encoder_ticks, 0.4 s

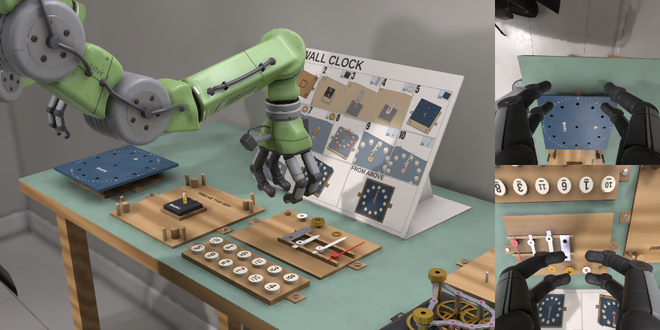R joints -2 0 34 65 138 123 50, 513 -177 72, 0 1 -100, 0 100 1, 26, tips 18 -23 131, 18 18 131, -18 18 131, -18 -18 130. L joints 34 18 -2 91 128 138 -86, 446 442 95, 0 0 -100, 100 0 0, 80, tips 18 48 147, 18 -48 147, -18 -48 147, -18 47 147. Torso joints 838. Base. Camera -297 -1075 588, 59 73 -35, 76 -64 -6
2021,2051,2435,2786,3614,3449,2613,26,18,-23,131,18,18,131,-18,18,131,-18,-18,130,2434,2256,2031,3086,3502,3618,1067,80,18,48,147,18,-48,147,-18,-48,147,-18,47,147,838,0,0,2048

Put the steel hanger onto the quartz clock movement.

2057,2095,2369,2744,3665,3352,2631,13,18,-16,129,18,9,127,-18,9,127,-18,-9,126,2435,2256,2031,3086,3502,3618,1067,80,18,48,147,18,-48,147,-18,-48,147,-18,48,147,838,0,0,2048
